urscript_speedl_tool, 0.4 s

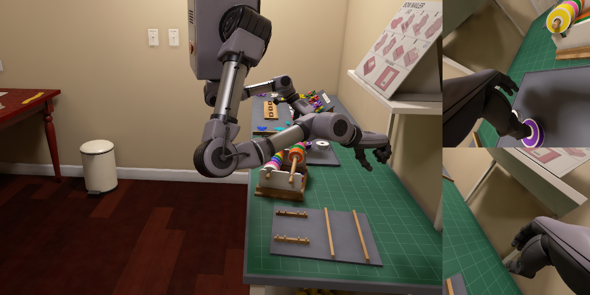R 449 453 997, 42 91 7, 82 -41 40, 30, tips 15 24 124, 22 69 125, 5 69 126, -11 40 66, -27 38 59. L 381 562 1599, 18 98 3, -68 10 72, 74, tips 15 -2 124, 24 -91 125, 5 -91 126, -11 -40 66, -27 -38 59. Base. Camera 670, 0 38 93, 100 0 0

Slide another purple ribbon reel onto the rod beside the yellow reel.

speedl(in_tool([0.000, 0.000, 0.000, 0.00, 0.00, 0.00]), a=5) # right
rq_move(177) # right
set_thumb([0.000, 0.000, 0.000]) # right
set_index([0.000, 0.000, 0.000]) # right
set_middle([0.000, 0.000, 0.000]) # right
set_ring([0.000, 0.000, 0.000]) # right
set_little([0.000, 0.000, 0.000]) # right
speedl(in_tool([-0.072, 0.050, 0.070, -0.18, -0.52, 0.20]), a=5) # left
rq_move(59) # left
set_thumb([0.000, 0.000, 0.000]) # left
set_index([0.000, 0.000, 0.000]) # left
set_middle([0.000, 0.000, 0.000]) # left
set_ring([0.000, 0.000, 0.000]) # left
set_little([0.000, 0.000, 0.000]) # left
set_base([0.000, 0.000, 0.000])
